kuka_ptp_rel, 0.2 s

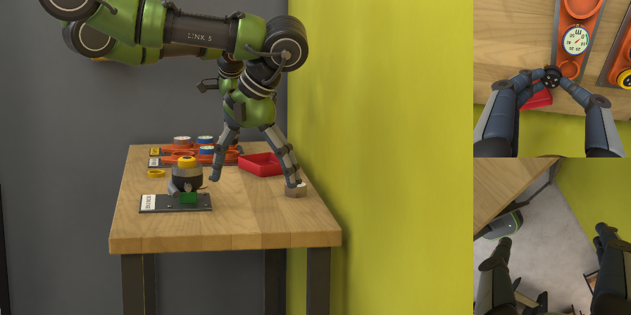R joints -16 42 39 18 -113 29, 617 -34 138, 6 1 -100, 98 -20 5, 126, tips 0 -75 146, 12 74 147, -12 74 147. L joints 39 12 78 -35 -79 -107, 420 566 85, 1 -6 -100, -32 94 -6, 21, tips 0 19 145, 12 -20 147, -12 -19 147. Torso joints 815. Base. Camera 911 -1303 481, -24 94 -23, 97 25 -1

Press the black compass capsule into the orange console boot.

L: PTP_REL {A1 1.76, A2 -0.41, A3 0.11, A4 2.90, A5 5.68, A6 -8.82}
L: GRIP(6.6)
